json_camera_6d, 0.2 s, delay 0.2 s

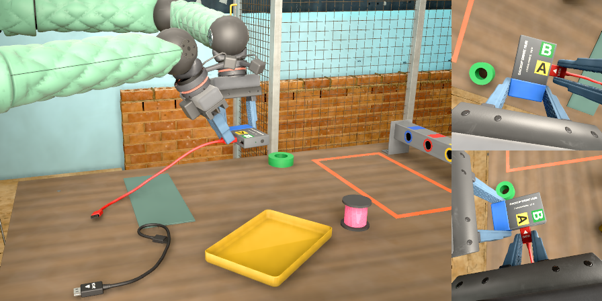R -1 -32 1054, 46 75 48, 43 28 -86, 19. L 29 -43 1116, 11 99 9, -90 14 -42, 60. Camera 403, 0 -95 -31
{"right": {"position": [-0.001, -0.032, 1.054], "rotation": [0.773, -0.602, 0.197, 0.435, 0.278, -0.857], "gripper": 0.019}, "left": {"position": [0.029, -0.043, 1.116], "rotation": [0.425, 0.038, -0.905, -0.898, 0.141, -0.416], "gripper": 0.060}}

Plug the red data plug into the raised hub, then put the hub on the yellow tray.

{"right": {"position": [-0.001, -0.032, 1.053], "rotation": [0.774, -0.601, 0.199, 0.435, 0.277, -0.856], "gripper": 0.029}, "left": {"position": [0.028, -0.044, 1.115], "rotation": [0.423, 0.038, -0.906, -0.900, 0.138, -0.414], "gripper": 0.050}}
